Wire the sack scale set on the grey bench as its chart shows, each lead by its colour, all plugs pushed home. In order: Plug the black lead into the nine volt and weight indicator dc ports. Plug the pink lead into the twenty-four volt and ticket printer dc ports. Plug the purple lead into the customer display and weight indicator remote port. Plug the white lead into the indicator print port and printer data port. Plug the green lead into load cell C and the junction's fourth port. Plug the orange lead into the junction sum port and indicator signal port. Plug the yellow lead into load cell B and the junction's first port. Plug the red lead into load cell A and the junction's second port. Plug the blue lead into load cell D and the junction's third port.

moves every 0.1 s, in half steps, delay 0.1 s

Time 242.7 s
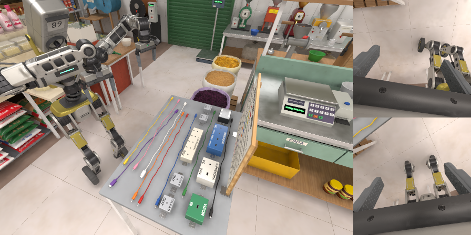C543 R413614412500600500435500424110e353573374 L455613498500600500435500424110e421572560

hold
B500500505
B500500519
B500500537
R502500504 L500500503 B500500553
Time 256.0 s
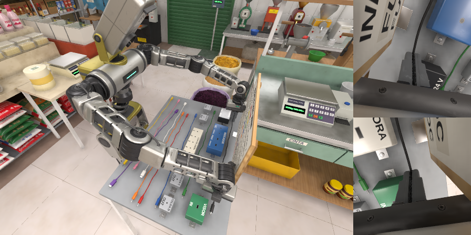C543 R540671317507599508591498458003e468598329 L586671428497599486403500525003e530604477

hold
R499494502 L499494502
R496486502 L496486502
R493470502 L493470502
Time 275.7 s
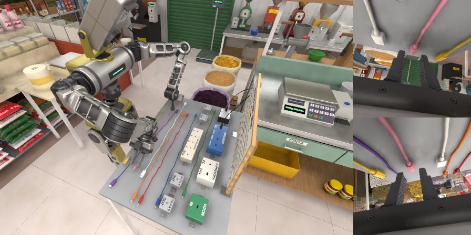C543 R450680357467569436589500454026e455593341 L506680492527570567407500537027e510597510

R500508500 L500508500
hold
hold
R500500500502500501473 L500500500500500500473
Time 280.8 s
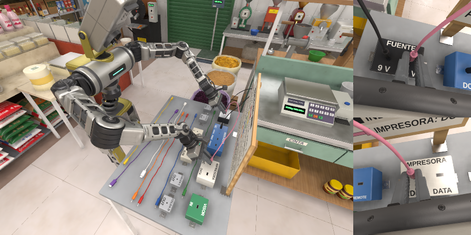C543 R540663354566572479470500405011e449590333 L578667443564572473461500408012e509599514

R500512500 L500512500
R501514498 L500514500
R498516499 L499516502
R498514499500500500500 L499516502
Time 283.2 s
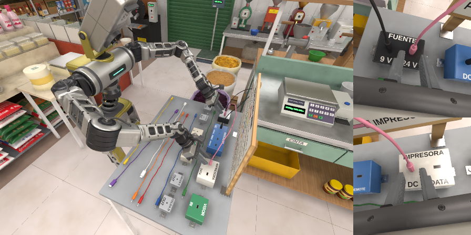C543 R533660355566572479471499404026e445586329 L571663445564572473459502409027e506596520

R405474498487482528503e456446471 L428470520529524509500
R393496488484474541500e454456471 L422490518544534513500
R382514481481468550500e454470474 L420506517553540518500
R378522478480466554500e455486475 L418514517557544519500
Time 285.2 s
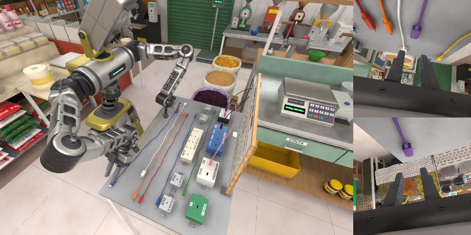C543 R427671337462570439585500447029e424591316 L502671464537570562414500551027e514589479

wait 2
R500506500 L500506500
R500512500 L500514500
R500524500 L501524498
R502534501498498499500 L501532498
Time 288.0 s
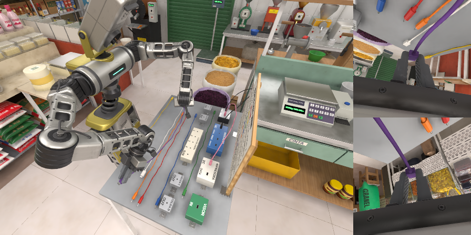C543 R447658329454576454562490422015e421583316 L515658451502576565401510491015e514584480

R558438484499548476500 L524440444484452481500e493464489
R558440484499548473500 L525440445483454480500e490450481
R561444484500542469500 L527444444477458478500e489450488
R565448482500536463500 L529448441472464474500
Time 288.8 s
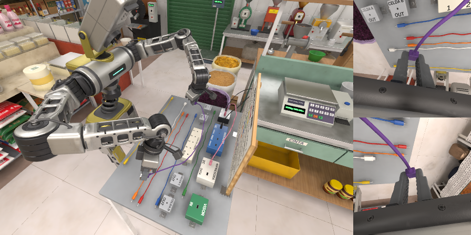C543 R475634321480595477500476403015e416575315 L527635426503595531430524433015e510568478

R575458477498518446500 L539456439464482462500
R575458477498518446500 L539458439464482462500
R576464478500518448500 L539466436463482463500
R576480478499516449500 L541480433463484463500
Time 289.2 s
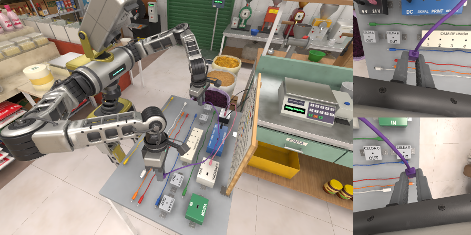C543 R491625316515596476477479405015e412575314 L535626412528596507447521418015e508563479

R581508479500512450500 L546508427464488465500
R582536480502508452500e500526494 L550536422466492466500
R581560482500506453500 L553560419466494469500
R577574486501504456500 L550574422468496470500
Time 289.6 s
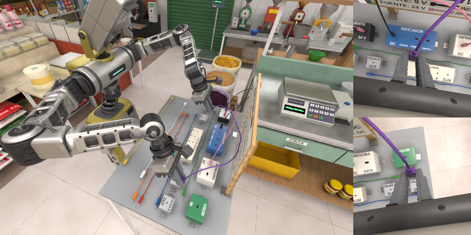C543 R509628311546585473463491408015e413580313 L545629396551585486459510409015e509568473

R560584491500500466500 L539582439475498477500
R542588494499500476500 L526584457483500483500
R521590497500500487500 L514584478491500489500
R507590501e517534504 L506584492e501552480
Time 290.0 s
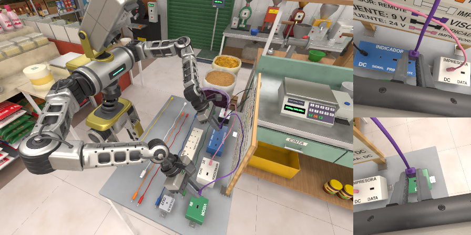C543 R520646309563572472460499408015e417590314 L552646384563573474461500408015e510582465

R500584503e516530506 L503580500e499542483
R499572502500500500500e516530506 L499570502
R499554502 L499550502
R498534499 L499530502
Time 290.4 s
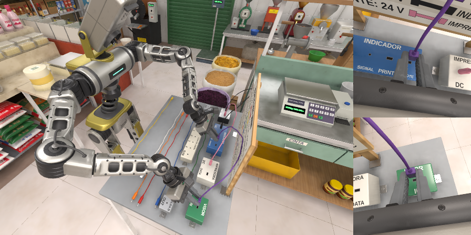C543 R521662309564572473461500408015e420596315 L552661383564572473461500408015e510590462

R499514502 L499514502
R499506502
hold
hold
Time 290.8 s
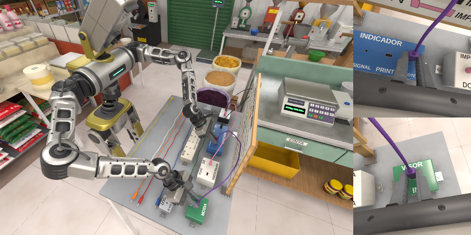C543 R521665309564572473461500408015e420597315 L552664384564572473461500408015e510591462

R500504500 L500504500
R500508500 L500508500
R500510500 L500510500
R502508501 L500510500
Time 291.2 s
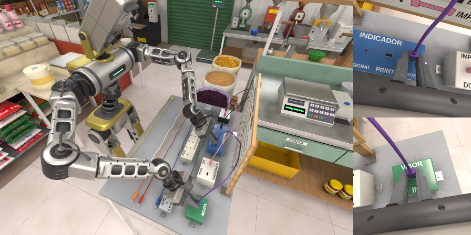C543 R521667309564572473461500408015e420598315 L552665384564572473461500408015e510592462

R502510501 L500510500
R500514500 L500512500
R498514499 L499514502
R498514499 L499516502
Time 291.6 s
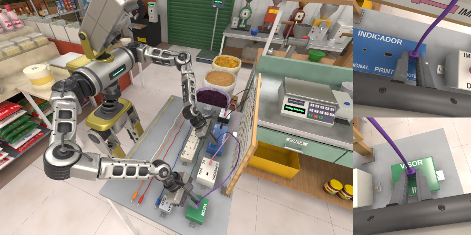C543 R521669309564572473461500408015e421599315 L553667383564572473461500408015e510594461

R498514499500500500500
L499514502500500503500
hold
hold
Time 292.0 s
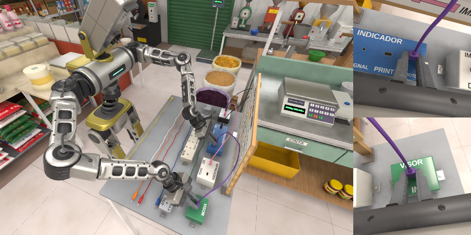C543 R521669309565571472461500408015e420600315 L553667384565571472461500408015e510594461

R500518500 L499518502
R500524500 L499524502
R500528500 L500530500
R498532499 L500534500
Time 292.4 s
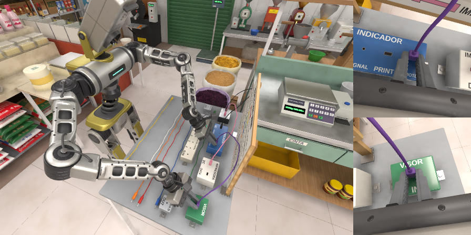C543 R521669309565570472461500408015e420601315 L553668384565570472461500408015e510595461

hold
R500524500
hold
hold
R498514499 L499516502e498494499
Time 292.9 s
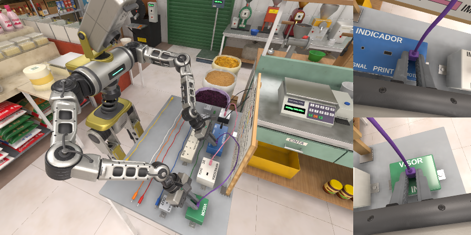C543 R521671309566570472461500408015e421601316 L553669384566570472461500408015e510596461

R498506499503500505512 L499508502503500505512
R498504499502500504500 L499506502502500504500
L500504500
hold
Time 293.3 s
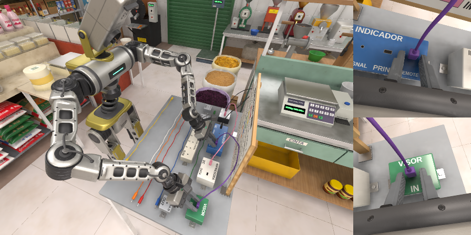C543 R520671309564572473461500408027e421600316 L552670384564571473461500408027e510595461

R499498502 L500498500
R492490504 L493488502
R484476507 L484476507
R468458513497498500500 L470458517501502498500
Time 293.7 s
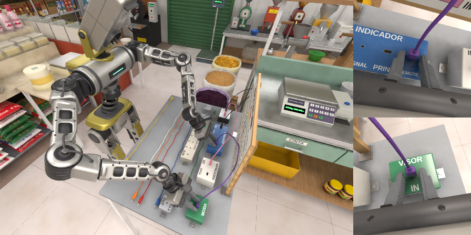C543 R520670309564572473461500408027e420600315 L552669384564572473461500408027e510594461

R456450521495496503500 L460450529506506500500
R444456529491488514500 L456456549515512504500e508440543
R441470536488480527503 L455470569528520510500
R439490538484470541500e491462498 L458492590541530516500e502466528
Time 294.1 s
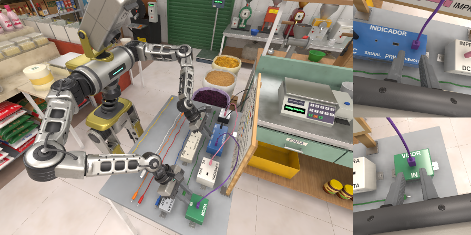C543 R511661314562573473465495407027e411595312 L544659390562573473456504410027e512585468

R440504541479464550500e510462503 L463508605550538521503e501454558
R438512542478462554500 L466516615553542524500e499462557
R437514544476460556500 L467516616556542524500e501484558
R437514541477460559500 L466518615557542525500e501500551
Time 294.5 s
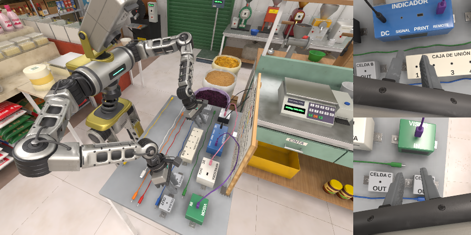C543 R498660322542587474493474404030e412588312 L536659411547587487434525429030e512574481

R436514538477460559500 L467518616557542525500e501508551
R438514539475460557500 L467518619559542523500e501510543
R438518539475460557500 L466522621559540523500e502522538
R439520538475460557500 L469524620557540525500e502530538
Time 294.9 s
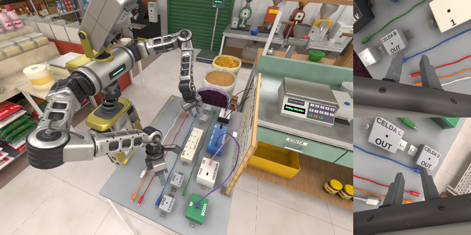C543 R483663332509593464540464416030e424582317 L528663439530594517410534472030e512577494

R438522536476462556500 L470524619557542525500e502534535
R439522535476462556500 L471522617557542525500e501538530
R442518535476462556500 L473520616557540522500e500532521
R446518533479464553500 L476518608551538520500e498534524
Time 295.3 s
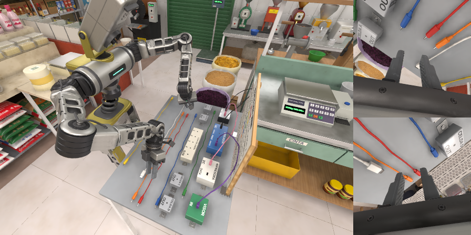C543 R470668340484583447575475438030e439583326 L522668464524585547403521513030e513584500

R454514529481470544500 L480516595545534518500e498528521
R466510521486478532500 L484510568535524514500
R478506513492486522500 L491506542523514509500
R490504505497492510500 L494502519
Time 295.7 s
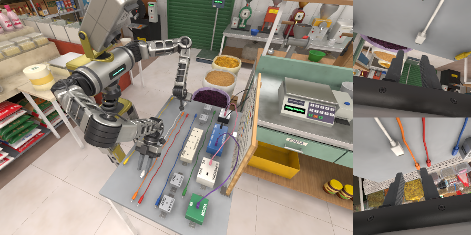C543 R462670345474571434590492456030e448587332 L519671481527572563407504536030e512588503

L498502506502502501500
hold
L500500500500500500500
hold
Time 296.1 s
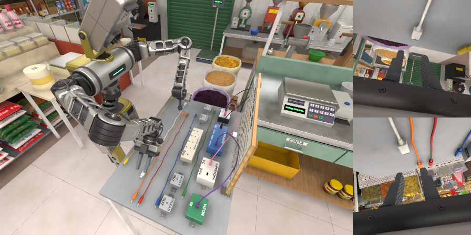C543 R460671346473568432591496460030e449588334 L518671484528570566408500539030e512588504

hold
R500506503500502500500 L500506500
R499514507 L500514500
R499526510 L500524500
R501536511500502500500 L500534500
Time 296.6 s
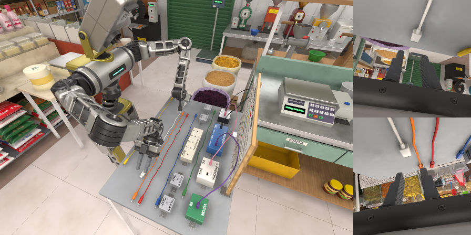C543 R460673347473568432591496459030e450589334 L518673484528570566408500539030e512589503

R501538508e509518511 L500538500e501532493
R500536506e509524511 L500536500e497540503
R500526503 L500526500
R502516501 L499516502
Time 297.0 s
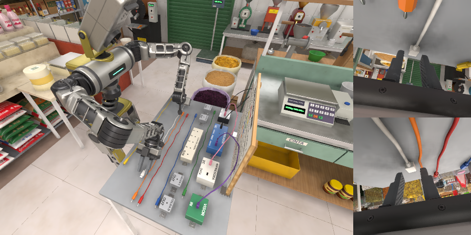C543 R460680348472568433591496458030e452594337 L518681484528570566408500539030e513595502

R500508500 L498506499500502500500
hold
L500500500
R500502500502500501470 L500500500500500500470
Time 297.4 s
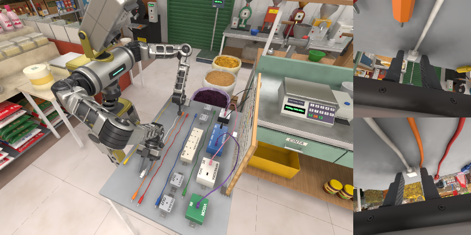C543 R461682349472568432591496458030e452596337 L518682484528570566408500540030e512597502

hold
hold
hold
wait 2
R505488497502506501500 L508488496500494500500
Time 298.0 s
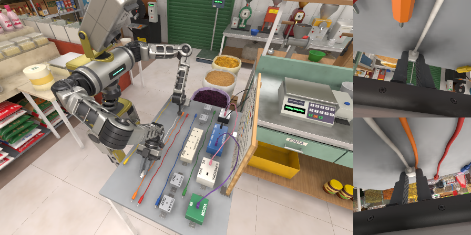C543 R461682348472568432591496458015e452596337 L518682484528570566408500540015e512597502

R515472494502512501500 L516472493500486500500
R527450489502520501500 L526450485498476499500
R537432487503528500500 L532434477497468497500
R543424486502538494500 L534424466492460494500
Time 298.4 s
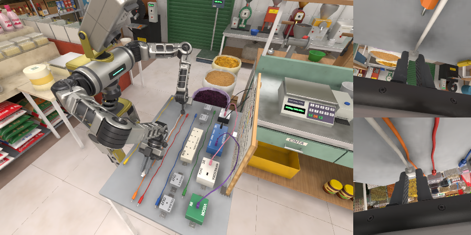C543 R464676347466569436587497451015e451593336 L521676482522570568405501530015e513594502

R540424487502544488500 L531424458491454489500
R537430490500548482500e488464490 L523430451488452487500
R536434491498548477500e486462491 L520436449484450484500
R536436491499548476500e486466491 L518438447484450481500e500460479
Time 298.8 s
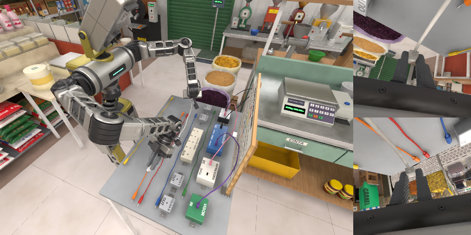C543 R474658344453574452563490423015e448582333 L528658472503575566401510493015e513587500

R536438491499550476500 L518438447484450481500e499452473
R537440490501548474500 L519438443481454482500
R539444491500544472500 L521444444478458479500
R542448491500536463500 L524448444474464475500
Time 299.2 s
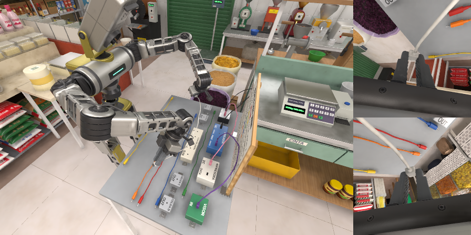C543 R482645342453583469529481406015e444577331 L532645460492584554412519457015e513578496

R546452489499530457500 L528452442469470471500
R547456488500524453500 L529456441466476466500
R549460489499520449500 L531458442466478463500
R549460489498518446500e460476479 L531458442464480462500e491476516
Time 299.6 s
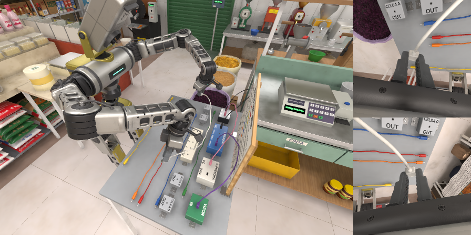C543 R492635340477594477501476403015e437571326 L538635448503595532429524434015e511574498

R550458487500518448500e459478481 L532458441463482463500e493484515
R550456487499518449500 L532458441463482463500e496494515
R552460489499518449500 L532460438464482462500e496494507
R556476492500516450500 L533476431466484463500e500496494
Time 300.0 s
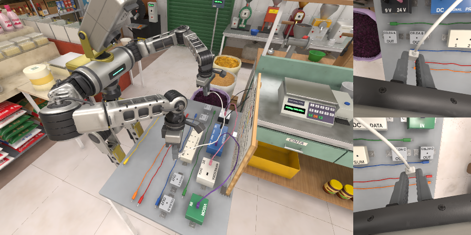C543 R502625337511596476478479405015e429568323 L544626435526596507446521418015e510571500

R562496498500512453500 L530496421466488466500e506506481
R573524510501508456500 L531524408468492470500e511518465
R580546518501506459500 L531544401471494473500
R581560522501504462500 L530558397472496474500
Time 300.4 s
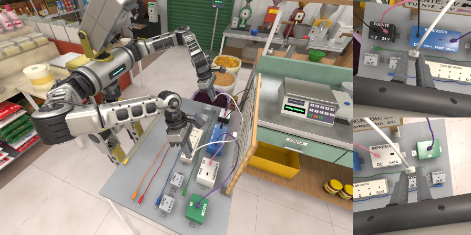C543 R514625337537589474465487407015e429570322 L550625419546588490457512411015e511573496

R578564522501502464500 L528564398474498475500
R564570517502502470500 L521572416478500479500
R547574513501500477500 L515578439484500484500e503548450
R526578509500500487500 L508582465491500489500
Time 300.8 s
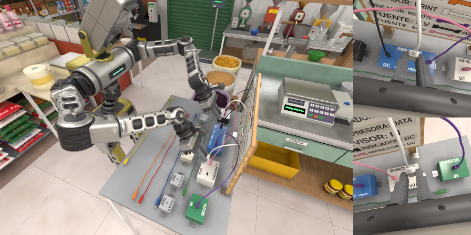C543 R532640341559576473460499408015e438582324 L556641397562574475460501408015e514585480

R512580505500500494500e516540509 L504584485
R503576503e518538510 L501584498
R500566500e512536505 L500572500500500500500
R498550499e509524505 L500552503
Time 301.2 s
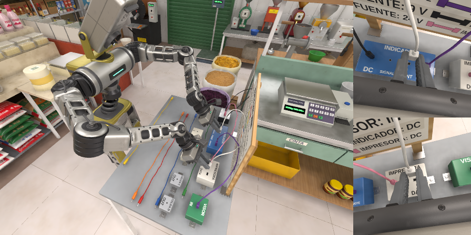C543 R535655342563573473461500408015e440589326 L557656393564572472460500408015e513593476

R498534499e506518505 L499536502e497516500
R500514500 L500516500e498510499
hold
hold
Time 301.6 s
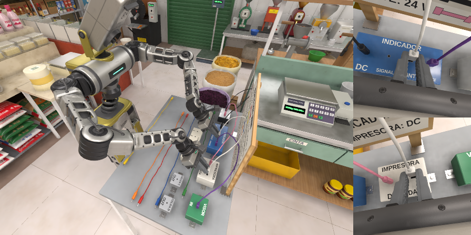C543 R534663342563573473461500408015e441593326 L557664394564572472460500408015e513598475

hold
hold
hold
R500504500 L502504501
R499508502 L502506501
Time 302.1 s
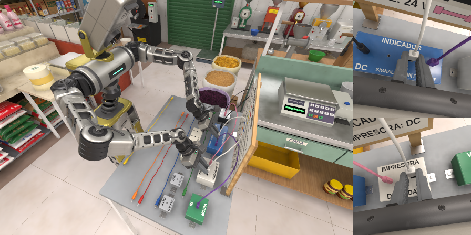C543 R534663342563573473461500408015e441593326 L557664394564572472460500408015e513597475

R500510503 L500508500
R500508503 L500508500
R500510500 L499510502
R500512500 L499512502
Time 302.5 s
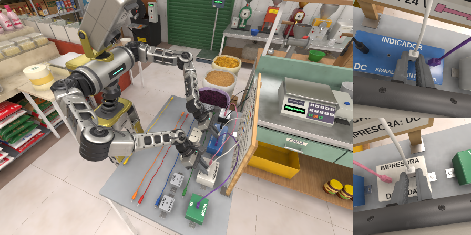C543 R534664342563573473461500408015e442594327 L557666394564572473461500408015e513598475

R500514500 L500514500
R500514500 L498516499
R500514500 L500514500
hold
